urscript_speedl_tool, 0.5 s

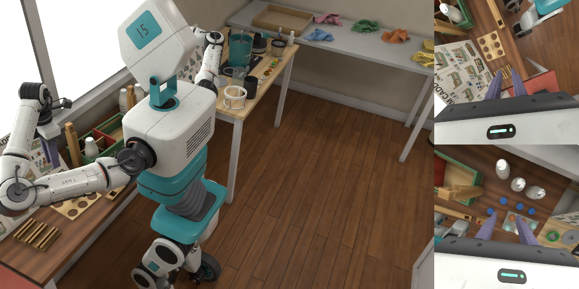R -254 941 1632, 1 100 -1, 26 1 96, 54. L -476 861 909, 0 100 0, 73 0 -68, 26. Base. Camera 1184, 4 64 77, 100 -6 0

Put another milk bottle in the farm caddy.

speedl(in_tool([0.134, 0.188, 0.076, 0.01, 0.01, 0.93]), a=5) # right
rq_move(147) # right
speedl(in_tool([0.000, 0.000, 0.000, 0.00, 0.00, 0.00]), a=5) # left
rq_move(204) # left
set_base([0.000, 0.000, 0.000])
